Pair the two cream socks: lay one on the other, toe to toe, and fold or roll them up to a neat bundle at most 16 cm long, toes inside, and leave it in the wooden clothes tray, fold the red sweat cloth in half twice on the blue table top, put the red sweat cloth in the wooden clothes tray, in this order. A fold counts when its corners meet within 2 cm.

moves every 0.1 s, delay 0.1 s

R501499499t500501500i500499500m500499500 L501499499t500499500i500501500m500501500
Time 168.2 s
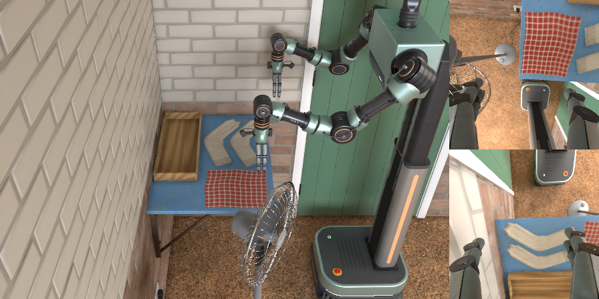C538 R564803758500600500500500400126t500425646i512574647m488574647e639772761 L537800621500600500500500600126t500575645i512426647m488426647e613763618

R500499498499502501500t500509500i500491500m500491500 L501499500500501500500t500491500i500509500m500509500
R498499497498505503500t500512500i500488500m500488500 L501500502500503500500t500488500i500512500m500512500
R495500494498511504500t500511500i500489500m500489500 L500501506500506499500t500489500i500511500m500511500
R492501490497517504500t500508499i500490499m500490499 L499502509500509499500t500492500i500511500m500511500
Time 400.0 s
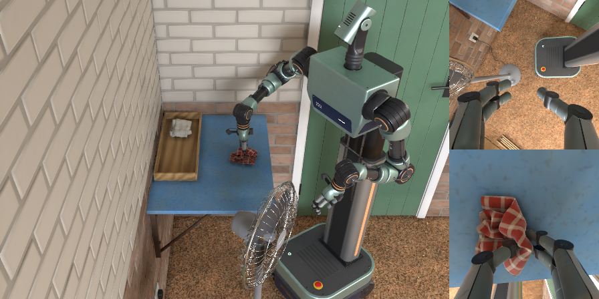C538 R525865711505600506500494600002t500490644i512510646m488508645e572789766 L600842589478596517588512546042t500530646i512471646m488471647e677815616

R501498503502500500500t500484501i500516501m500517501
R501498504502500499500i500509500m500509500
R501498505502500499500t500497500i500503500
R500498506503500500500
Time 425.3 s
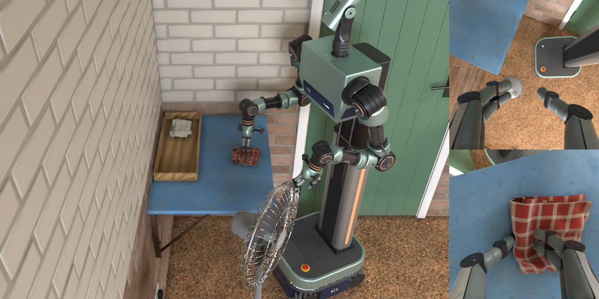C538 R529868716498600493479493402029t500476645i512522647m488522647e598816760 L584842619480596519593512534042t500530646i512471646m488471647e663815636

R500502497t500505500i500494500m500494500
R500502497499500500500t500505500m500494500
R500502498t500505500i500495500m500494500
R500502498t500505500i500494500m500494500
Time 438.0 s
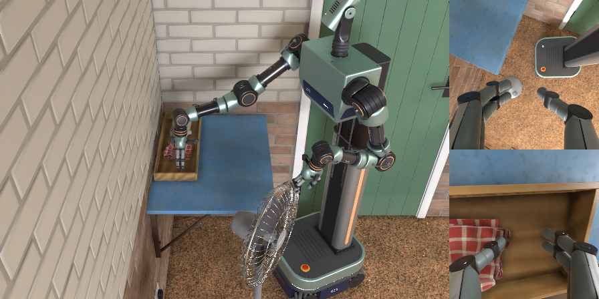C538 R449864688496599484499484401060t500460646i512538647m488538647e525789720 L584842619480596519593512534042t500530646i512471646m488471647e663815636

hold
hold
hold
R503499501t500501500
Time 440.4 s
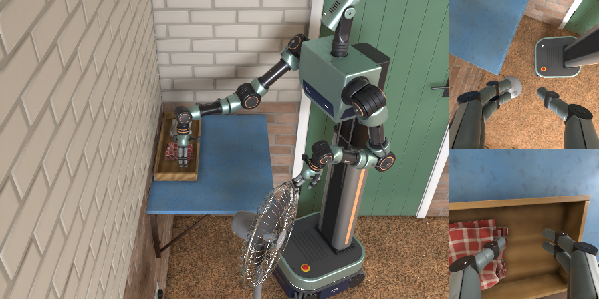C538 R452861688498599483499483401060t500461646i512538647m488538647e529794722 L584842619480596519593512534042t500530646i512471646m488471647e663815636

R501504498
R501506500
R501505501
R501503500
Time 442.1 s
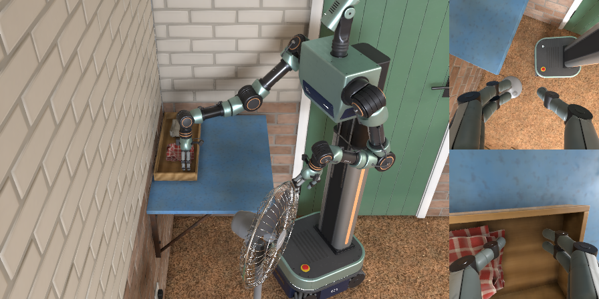C538 R456865685499599484499484401060t500461646i512538647m488538647e532796720 L583842619480596519593512534042t500530646i512471646m488471647e663815636

R506500501
R505499503
R505499503
R505499504
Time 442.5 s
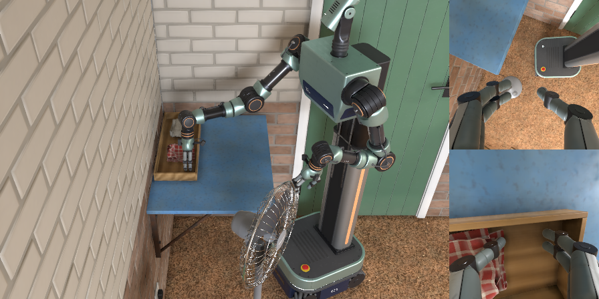C538 R458865685499599484499484401060t500461646i512538647m488538647e534798721 L584842619480596519593512534042t500530646i512471646m488471647e663815636

R506499504
R505499503
hold
R502499501
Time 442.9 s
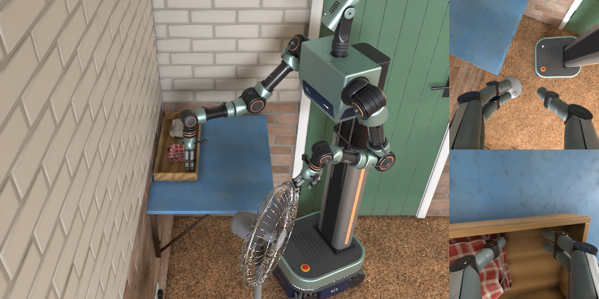C538 R460865687499599484499484401060t500461646i512538647m488538647e536800723 L583842619480596519593512534042t500530646i512471646m488471647e663815636

hold
hold
R501498500
R501496500
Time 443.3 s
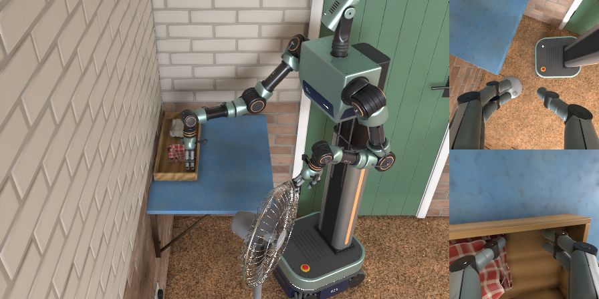C538 R460865687499599484499484401060t500461646i512538647m488538647e536800723 L583842619480596519593512534042t500530646i512471646m488471647e663815636

R501492500
R501489500
R499488501501500500500
R497488502
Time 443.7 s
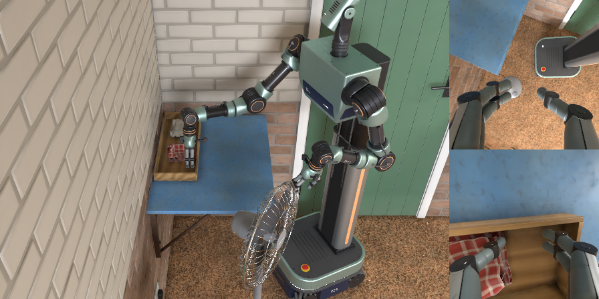C538 R460862687499599484499484401060t500461646i512538647m488538647e536801723 L583842619480596519593512534042t500530646i512471646m488471647e663815636

R492490504502500501500
R487493506504500502500
R483495509505500502500
R480496510505500503500
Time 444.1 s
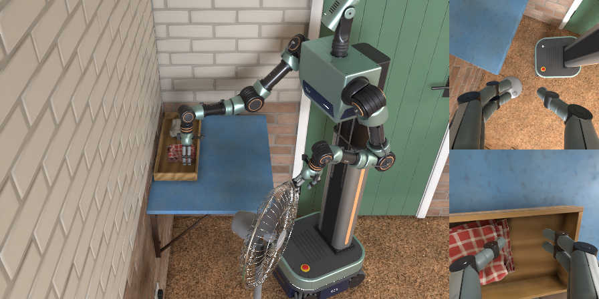C538 R456858689498599488499488401060t500461646i512538647m488538647e533798722 L584842619480596519593512534042t500530646i512471646m488471647e663815636

R480497510506500503500
R482497509505500503500
R487497506504500502500
R492498505
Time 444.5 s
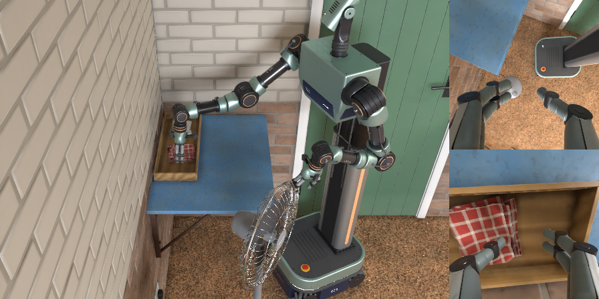C538 R447858693494600495499495400060t500461646i512538647m488538647e527791720 L583842619480596519593512534042t500530646i512471646m488471647e663815636

R497498502501500501500
hold
hold
R502499503t500504500i500496500m500496500
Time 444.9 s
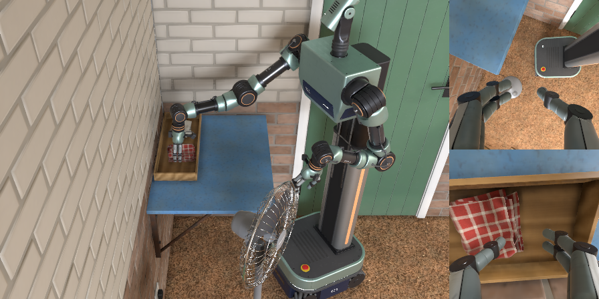C538 R446858694493600497499497400060t500461646i512538647m488538647e525788719 L583842619480596519593512534042t500530646i512471646m488471647e663815636

R503499506t500512500i500488500m500488500
R505498512501500499500t500512500i500488500m500488500
R506497516501500498500t500512500i500488500m500488500
R507497518501501498500t500512500i500488500m500487500
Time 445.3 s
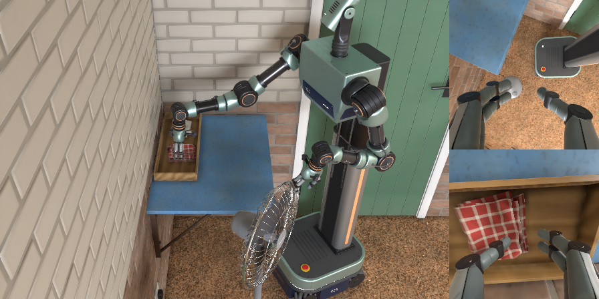C538 R447857697494600498499498400040t500471646i512528647m488528647e526790721 L583842619480596519593512534042t500530646i512471646m488471647e663815636

R508498519501501498500t500502500i500499500m500498500
R507497520501500498500t500506498i500496499m500495499
R507497519t500505500i500495500m500495500
R507497519500500498500t500505499i500496499m500495499
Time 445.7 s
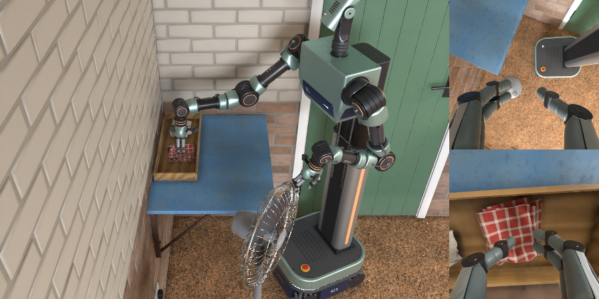C538 R449857705497600499499499400025t500479645i512521646m488521647e528793726 L583842619480596519593512534042t500530646i512471646m488471647e663815636

R507498518501500498500t500501500i500498500m500498500
R505499515t500501500i500499500m500498500
R505503510500500499500t500505499i500496499m500496499
R503505505500500499500t500500501i500500501m500499500
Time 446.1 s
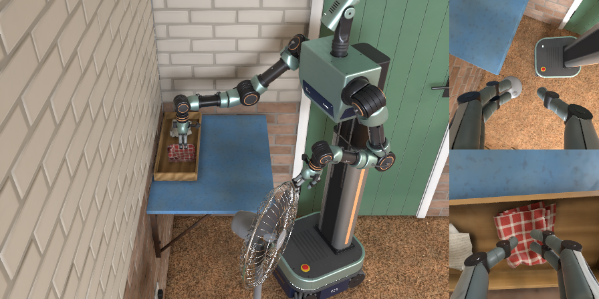C538 R452857712499600500499500400018t500482645i512518646m488516646e529795731 L583842619480596519593512534042t500530646i512471646m488471647e663815636

R501507502t500504499i500497499m500496499
R501507500t500498501i500500501m500501501
R501508500
R501508500t500498501
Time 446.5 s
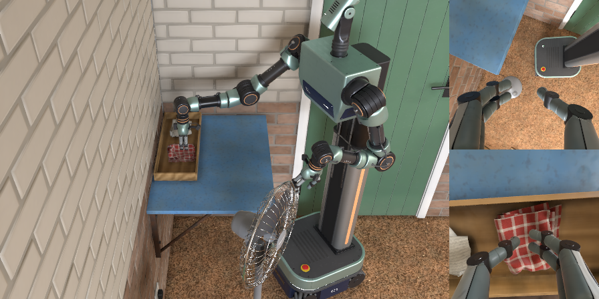C538 R452860713500600500499500400014t500484645i512516646m488514646e529795732 L583842619480596519593512534042t500530646i512471646m488471647e663815636

R501506500
R501504500m500501500
R501503500
hold
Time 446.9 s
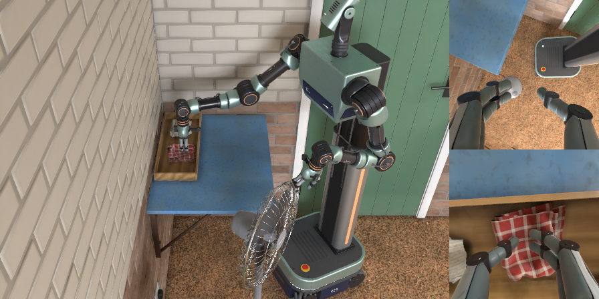C538 R452863713500600500498500400016t500483646i512516647m488516647e529795731 L583842619480596519593512534042t500530646i512471646m488471647e663815636

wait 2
R502500500
R502501500
R501501500
R501501500
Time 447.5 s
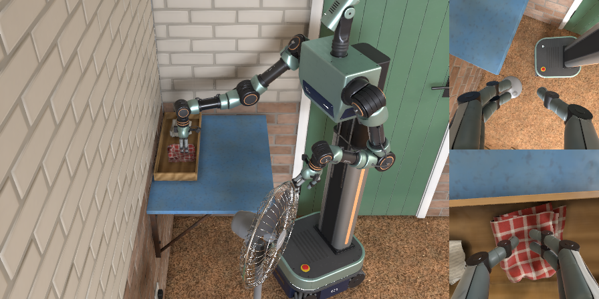C538 R452864713500600500499500400016t500483646i512516647m488516647e529795731 L583842619480596519593512534042t500530646i512471646m488471647e663815636

R501502500
R501502500
R501501500
R501501500
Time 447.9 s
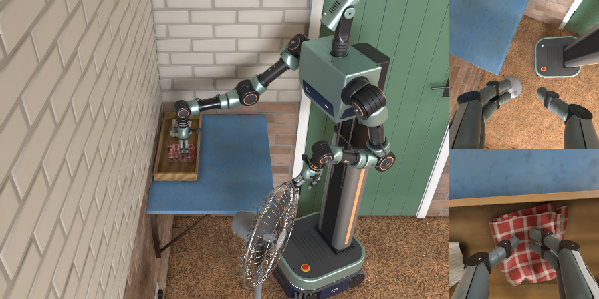C538 R452865713500600500498500400016t500483646i512516647m488516647e529795731 L583842619480596519593512534042t500530646i512471646m488471647e663815636

R502502500
R501502500
R501502500
R501499500
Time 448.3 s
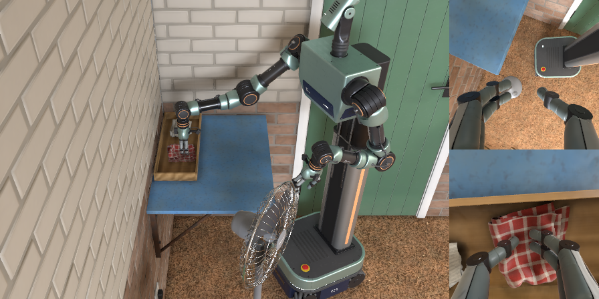C538 R452866713500600500499500400016t500483646i512516647m488516647e529795731 L583842619480596519593512534042t500530646i512471646m488471647e663815636

hold
hold
hold
hold
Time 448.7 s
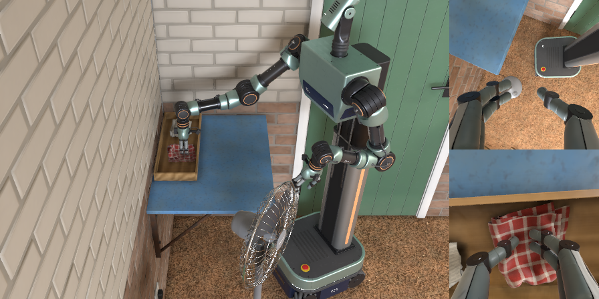C538 R452866713500600500499500400016t500483646i512516647m488516647e529795731 L583842619480596519593512534042t500530646i512471646m488471647e663815636

hold
R501499498
R501499496500501501500
R501499493
R502499489499501501500
R502499486499501501500
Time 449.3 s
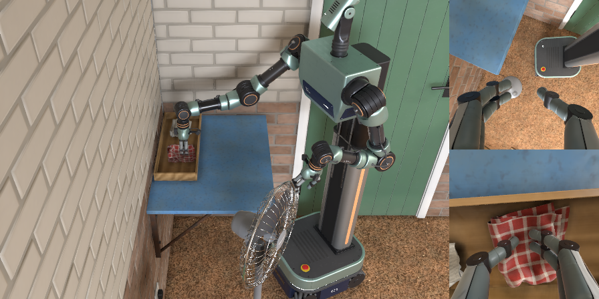C538 R452866712499600500498500400016t500483646i512516647m488516647e529795730 L583842619480596519593512534042t500530646i512471646m488471647e663815636

R501500484500502501500
R500499483500502501500
R501499482499502501500
R501499483499502502500
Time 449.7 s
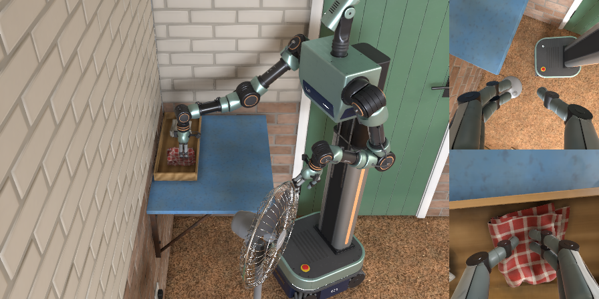C538 R452866705498600499495499400016t500483646i512516647m488516647e529794726 L584842619480596519593512534042t500530646i512471646m488471647e663815636

R501500483t500501499i500501500
R501500483500501501500
R501499483499502501500
R501499482499502502500
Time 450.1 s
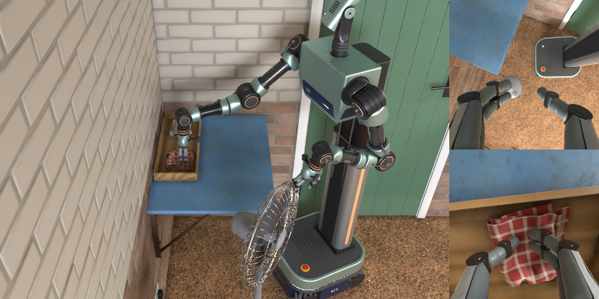C538 R452866698496600499493498400015t500483645i512515646m488516647e529794722 L584842619480596519593512534042t500530646i512471646m488471647e663815636

R501499484
R501499485500501501500t500499500
R501499488t500499501
R501500492500501500500
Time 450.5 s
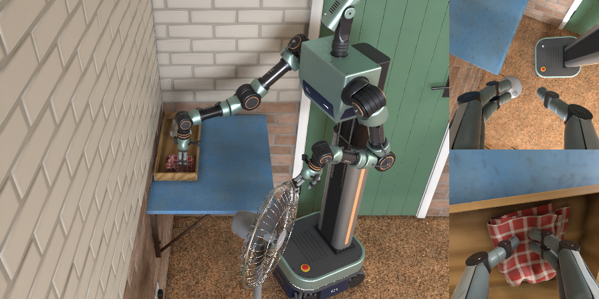C538 R452866691494600498491498400015t500483645i512516646m488516647e529792718 L584842619480596519593512534042t500530646i512471646m488471647e663815636

R501499495
R501499497i500502501
hold
hold
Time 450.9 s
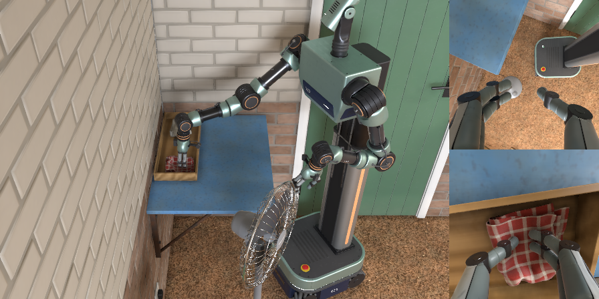C538 R452866688494600498490498401017t500482646i512516646m488516647e528791716 L584842619480596519593512534042t500530646i512471646m488471647e663815636

R501500501t500501500
hold
R501500500
R502500499
R502500497
R503500496i500501500
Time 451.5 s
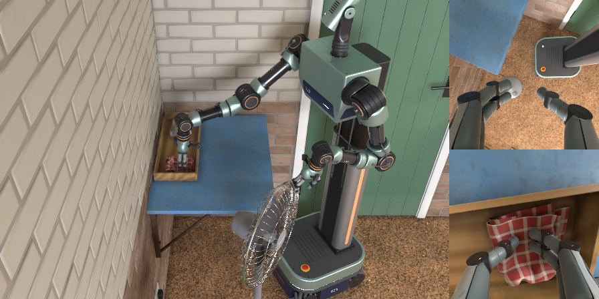C538 R452866688494600498490498401016t500483646i512516647m488516647e528791716 L584842619480596519593512534042t500530646i512471646m488471647e663815636

R504500495
R505500494
R505500494
R504500494
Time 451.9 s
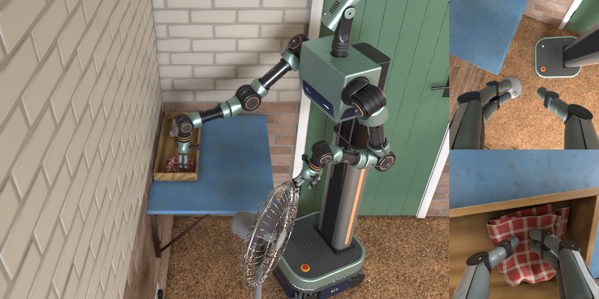C538 R453866685494600498490498401016t500483646i512516646m488516647e529791714 L584842619480596519593512534042t500530646i512471646m488471647e663815636

R504500494
R504500493
R504500494
R504500495
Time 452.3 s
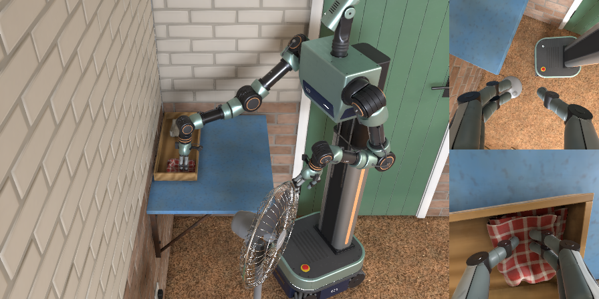C538 R454866683494600498490498401016t500483646i512516646m488516647e530791713 L584842619480596519593512534042t500530646i512471646m488471647e663815636

hold
R503500499
R502500499i500500501
hold
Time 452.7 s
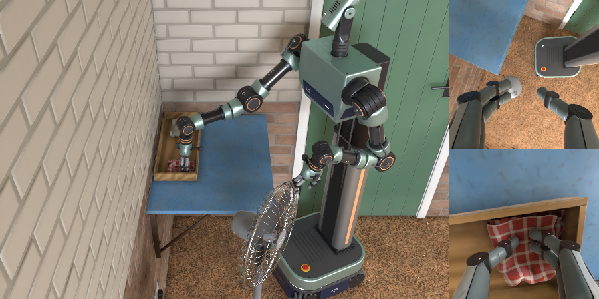C538 R455866681494600498490498401016t500483646i512516646m488516647e530792712 L584842619480596519593512534042t500530646i512471646m488471647e663815636

Rt500499500
hold
Ri500501500
R501499501
R501497501i500502500
R501493501
R501490500i500501500
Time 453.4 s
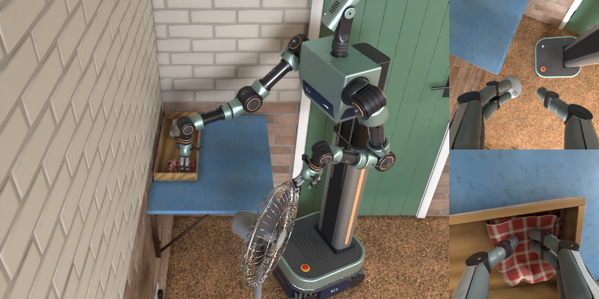C538 R455866681494600498490498401017t500482646i512516647m488516647e530792712 L583842619480596519593512534042t500530646i512471646m488471647e663815636

R501488500
R500486499i500499500
R498485497
R496484495499501499500
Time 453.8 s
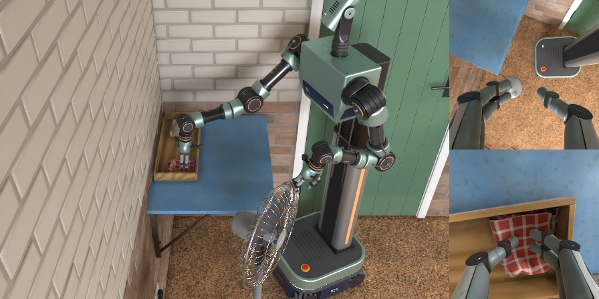C538 R455861681494600498490498401017t500482646i512517647m488516647e531793713 L584842619480596519593512534042t500530646i512471646m488471647e663815636

R495483494
R494483493
R496487494
R498491496
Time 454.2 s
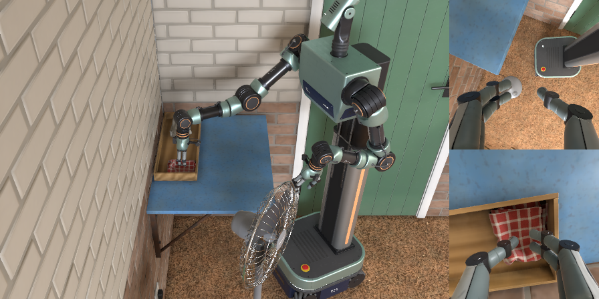C538 R452855678495600497489497401017t500482646i512516647m488516647e528789711 L583842619480596519593512534042t500530646i512471646m488471647e663815636

R500496499
hold
hold
hold
R501495501t500496500i500504500m500504500
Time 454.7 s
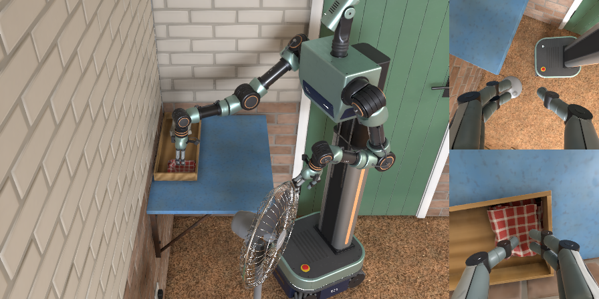C538 R451853677495600497489497401017t500482646i512516647m488516647e527787710 L584842619480596519593512534042t500530646i512471646m488471647e663815636

R503490502t500488500i500513500m500513500
R507486506499500501500t500480500i500521500m500521500
R513483510498500501500t500482500i500518500m500518500
R521481516497500501500t500489500
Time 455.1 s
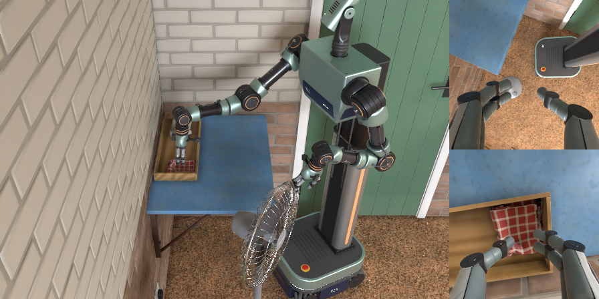C538 R452850678495600497489496401037t500472646i512526647m488526647e529790711 L583842619480596519593512534042t500530646i512471646m488471647e663815636

R528480521497499501500
R533482525497499501500
R535484527496500501500
R535485527496500501500m500501500
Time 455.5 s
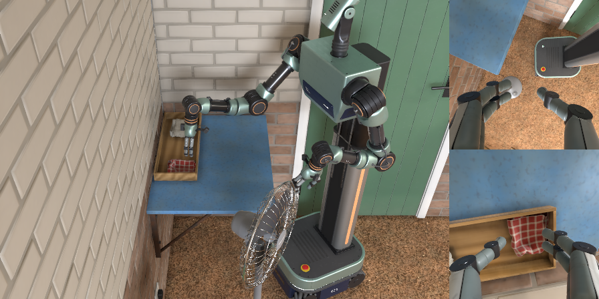C538 R463842686492599492490491401059t500461646i512537647m488537647e539802720 L584842619480596519593512534042t500530646i512471646m488471647e663815636

R535486527496500501500
R530488523496500501500
R526490520497500500500
R518492514498500500500
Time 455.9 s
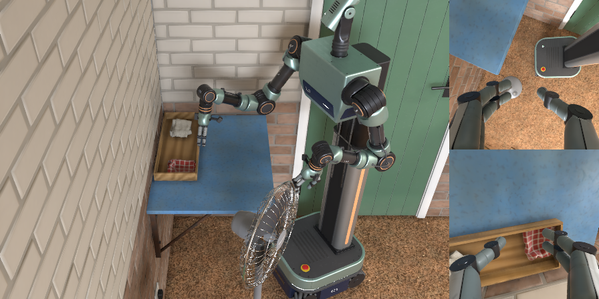C538 R477836697490598486491485402059t500461646i512537647m488538647e549810735 L584842619480596519593512534042t500530646i512471646m488471647e663815635

R512495508
R506498503
hold
hold
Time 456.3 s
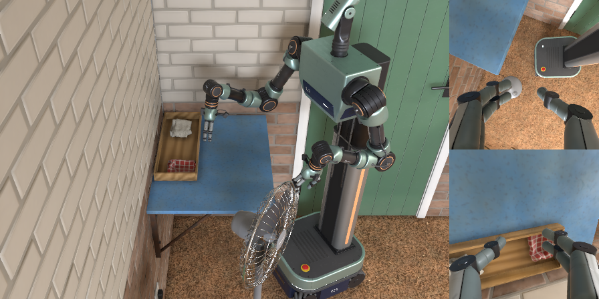C538 R482834701489598484491483402059t500461646i512537647m488538647e552812742 L583842619480596519593512534042t500530646i512471646m488471647e663815635

hold
hold
hold
hold
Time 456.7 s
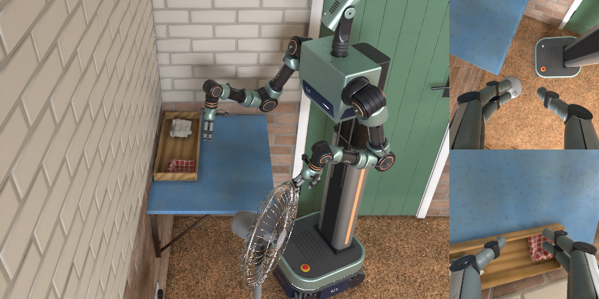C538 R482834701490598485491484402059t500461646i512537647m488538647e552812742 L583842619480596519593512534042t500530646i512471646m488471647e663815636

hold
hold
hold
hold
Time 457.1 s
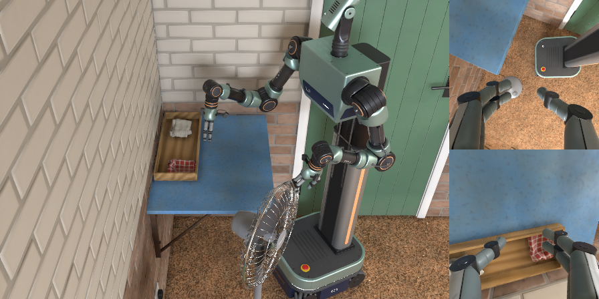C538 R482834701490598485491484402059t500461646i512537647m488538647e552812742 L583842619480596519593512534042t500530646i512471646m488471647e663815636

done
